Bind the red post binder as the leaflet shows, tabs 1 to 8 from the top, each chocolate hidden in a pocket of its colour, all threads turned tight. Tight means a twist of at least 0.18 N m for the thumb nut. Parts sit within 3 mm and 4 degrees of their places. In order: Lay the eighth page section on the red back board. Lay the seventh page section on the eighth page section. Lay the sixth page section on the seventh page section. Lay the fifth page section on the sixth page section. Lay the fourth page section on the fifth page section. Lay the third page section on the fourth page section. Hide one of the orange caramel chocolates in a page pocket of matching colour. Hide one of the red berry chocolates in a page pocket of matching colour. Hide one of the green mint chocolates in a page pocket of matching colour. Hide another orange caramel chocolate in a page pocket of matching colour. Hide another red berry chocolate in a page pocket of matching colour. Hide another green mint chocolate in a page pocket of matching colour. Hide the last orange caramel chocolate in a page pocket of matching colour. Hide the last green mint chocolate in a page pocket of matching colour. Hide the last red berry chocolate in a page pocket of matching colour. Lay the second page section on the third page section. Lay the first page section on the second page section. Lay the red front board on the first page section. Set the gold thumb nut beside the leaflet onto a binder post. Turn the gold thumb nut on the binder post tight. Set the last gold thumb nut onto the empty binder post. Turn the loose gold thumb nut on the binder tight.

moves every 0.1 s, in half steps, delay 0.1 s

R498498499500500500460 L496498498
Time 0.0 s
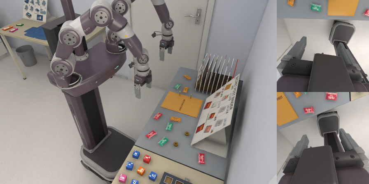C542 R497696463499600500441499419094e457582460 L538690545500600500440500420094e501574539

R494488493500502500460 L487496490499498502500
R489474482501506498460 L474496475498494508500
R481474454502512496460 L458514452498488514500
R473490424502520496500 L442542434497484521500
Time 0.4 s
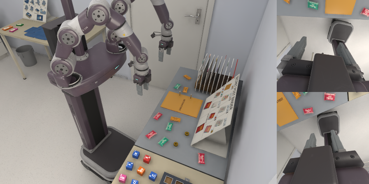C542 R496694462499600500439500421046e455580459 L535690543497600500442498418094e501573537

R476496403501528498500 L434564423497482525500
R484490391500534500500 L433574421497482525500
R490488392499536502500 L434574423495482524500
R489488398497534503500 L431574424495480524500
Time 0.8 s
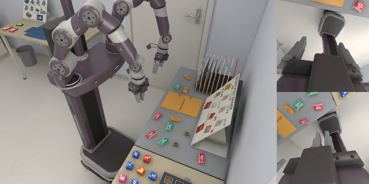C542 R492691439501600502422502437014e451577448 L520705525478597496456487411094e509581530

R487490417497528503500 L434572423495480524500
R489492438497520501500 L430572422494480523500
R493496464497512501500 L431570420494482522500
R496498485 L431566420496482522500
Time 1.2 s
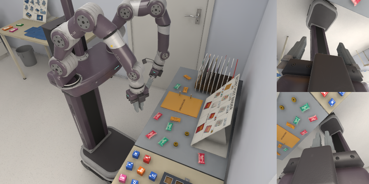C542 R490689423500600501412500453014e449577439 L506721508461591490473478406094e519598518

L431562420495482520500
R497500501500500500500 L430560417497482516500
L433552412498482514500
L433544407500482515500
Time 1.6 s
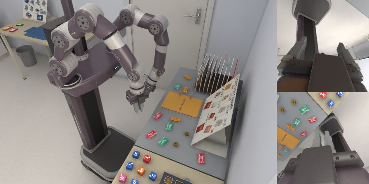C542 R490689422500600500411500454014e449577438 L491735489449584484489475404094e519616502

L438530401500484515500
L450512398502486514500
L465498409503488512500
L479488431500492509500
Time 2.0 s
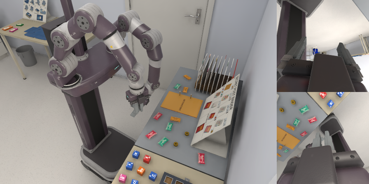C542 R490689422500600500411500454014e449577438 L479741470442579481501477403094e510626484

L491488458499496506500
L496494485
hold
hold
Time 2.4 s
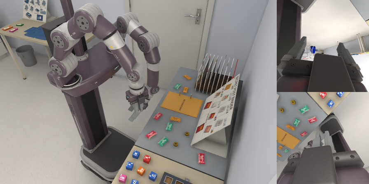C542 R490689422500600500411500454014e449577438 L476739460439577480505479402094e506626479

L500498500
hold
hold
R497496501
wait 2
